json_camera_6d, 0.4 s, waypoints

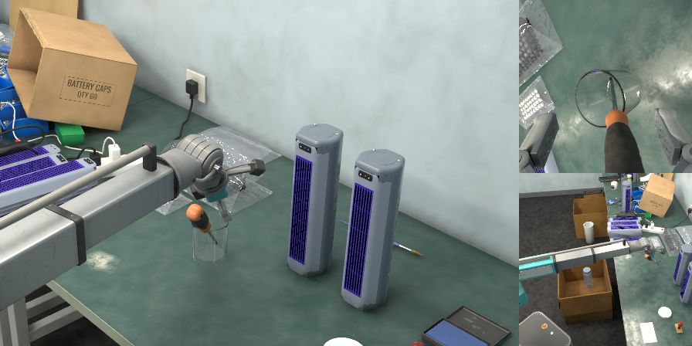R -73 57 1630, 18 43 88, 27 84 -47, 69. Camera 990, 4 -88 -47
{"arm": {"position": [-0.073, 0.057, 1.630], "rotation": [0.946, -0.323, -0.035, 0.269, 0.841, -0.470], "gripper": 0.069}}

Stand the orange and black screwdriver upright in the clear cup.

{"arm": {"position": [-0.086, 0.060, 1.623], "rotation": [0.946, -0.323, -0.036, 0.269, 0.842, -0.468], "gripper": 0.070}}
